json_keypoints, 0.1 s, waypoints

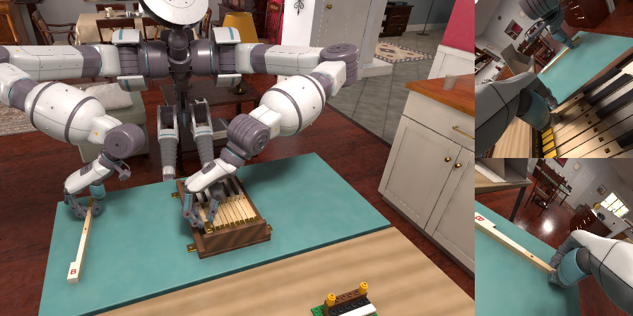R 662 -298 27, -7 -10 -99, 7 -99 9, 7, tips 21 45 154, 29 73 156, 5 73 155. L 786 23 64, 23 -3 -97, -16 98 -6, 7, tips 21 -45 153, 31 -71 156, 6 -73 155. Base. Camera 1414 -12 651, -83 16 -54, 18 98 1
{"right": {"points": [670.3, -287.0, 146.0, 661.5, -285.2, 25.6, 663.4, -311.8, 28.0], "thumb": [21.3, 45.5, 153.9], "index": [29.5, 72.6, 155.7], "middle": [5.3, 72.7, 154.7]}, "left": {"points": [759.3, 26.0, 181.0, 784.1, 36.2, 63.3, 788.5, 9.7, 65.0], "thumb": [20.7, -44.9, 153.4], "index": [30.7, -71.4, 156.0], "middle": [5.6, -73.0, 154.6]}, "base": [0.0, 0.0, 0.000]}

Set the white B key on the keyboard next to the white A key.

{"right": {"points": [671.1, -284.5, 169.0, 662.8, -285.8, 48.9, 664.1, -305.7, 50.7], "thumb": [22.4, 64.6, 147.3], "index": [29.2, 63.2, 152.8], "middle": [5.9, 65.9, 151.7]}, "left": {"points": [759.4, 27.1, 180.6, 784.3, 37.2, 62.9, 788.6, 11.0, 64.6], "thumb": [20.6, -43.9, 153.4]}, "base": [0.5, -0.2, 0.000]}
